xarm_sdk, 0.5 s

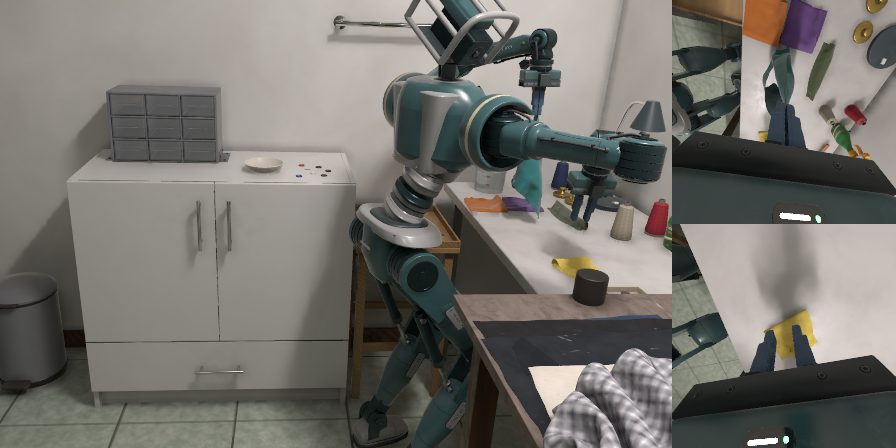R 335 -224 893, 2 18 -98, 95 -31 -4, 24. L 422 111 1108, 2 -5 -100, 96 -29 4, 1. Base. Camera -842 -1400 1416, 36 87 -35, 93 -37 4
right.set_servo_cartesian([335.1, -224.5, 893.2, -177.8, -10.4, 71.6])
right.set_gripper_position(183)
left.set_servo_cartesian([422.0, 111.4, 1107.5, 177.8, 2.4, 72.8])
left.set_gripper_position(12)
base.move(0.0, 0.0, 0.0)

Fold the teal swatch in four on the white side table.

right.set_servo_cartesian([341.8, -188.8, 908.2, -179.9, -24.1, 70.6])
left.set_servo_cartesian([422.1, 111.5, 1107.5, 177.8, 2.4, 72.9])
left.set_gripper_position(0)
base.move(-0.1, 0.0, 0.0)
